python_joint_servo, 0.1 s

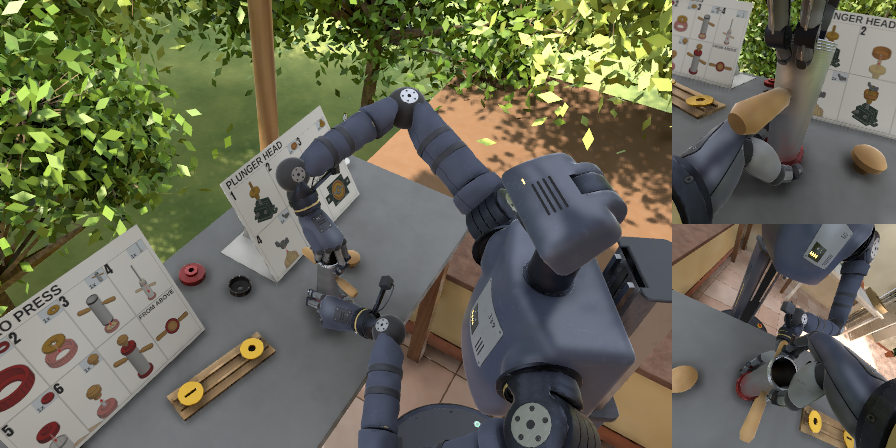R joints 120 51 -124 101 -36 83 80, 417 -222 982, 0 -1 -100, -72 69 0, 48, tips 14 14 124, 24 77 125, 6 77 125, -10 43 55, -22 42 51. L joints 42 5 -87 106 -16 -65 120, 412 -224 839, 18 -75 -64, -98 -6 -21, 65, tips 19 -14 125, 21 -98 125, 1 -90 130, -10 -40 67, -22 -39 59. Torso joints 637. Base. Camera 384 550 1858, 2 -71 -70, -100 -6 3
right.servo_j([2.095, 0.894, -2.161, 1.760, -0.635, 1.446, 1.392])
right.gripper.move(0.048)
right.move_thumb(0.014, 0.014, 0.124)
right.move_index(0.024, 0.077, 0.125)
right.move_middle(0.006, 0.077, 0.125)
right.move_ring(-0.010, 0.043, 0.055)
right.move_little(-0.022, 0.042, 0.051)
left.servo_j([0.730, 0.089, -1.522, 1.847, -0.287, -1.129, 2.097])
left.gripper.move(0.065)
left.move_thumb(0.019, -0.014, 0.125)
left.move_index(0.021, -0.098, 0.125)
left.move_middle(0.001, -0.090, 0.130)
left.move_ring(-0.010, -0.040, 0.067)
left.move_little(-0.022, -0.039, 0.059)
torso.move(0.637)
base.move(0.000, 0.000, 0.000)

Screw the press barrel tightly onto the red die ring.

right.servo_j([2.141, 1.054, -2.169, 1.887, -0.705, 1.211, 1.777])
right.gripper.move(0.033)
right.move_thumb(0.018, 0.039, 0.120)
right.move_index(0.023, 0.065, 0.123)
right.move_middle(0.006, 0.065, 0.122)
right.move_ring(-0.010, 0.044, 0.055)
right.move_little(-0.021, 0.041, 0.051)
left.servo_j([0.731, 0.088, -1.520, 1.843, -0.282, -1.130, 2.098])
left.gripper.move(0.050)
left.move_thumb(0.018, -0.028, 0.123)
left.move_middle(0.001, -0.075, 0.129)
left.move_little(-0.021, -0.039, 0.059)
torso.move(0.636)
